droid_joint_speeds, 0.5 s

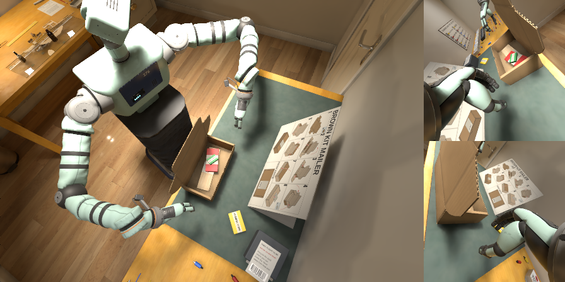R joints 49 60 -25 93 114 -79 -7, 555 -238 969, 7 12 -99, 52 84 14, 50, tips 13 8 104, 18 70 105, 3 71 105. L joints 62 73 -46 117 107 -69 18, 472 180 984, 0 0 -100, -56 83 0, 30, tips 13 -18 105, 18 -61 105, 3 -61 105. Torso joints 234. Base. Camera 726 -181 1734, -33 26 -91, 73 68 -7

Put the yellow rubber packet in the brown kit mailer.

[0.00, 0.00, 0.00, -0.01, 0.01, 0.00, -0.01, 0.37, 0.000, 0.000, 0.000, 0.000, 0.000, 0.000, 0.000, 0.000, 0.000, 0.01, -0.01, -0.01, -0.01, 0.00, -0.01, 0.01, 0.63, 0.000, 0.000, 0.000, 0.000, 0.000, 0.000, 0.000, 0.000, 0.000, 0.000, 0.012, -0.111, 0.304]
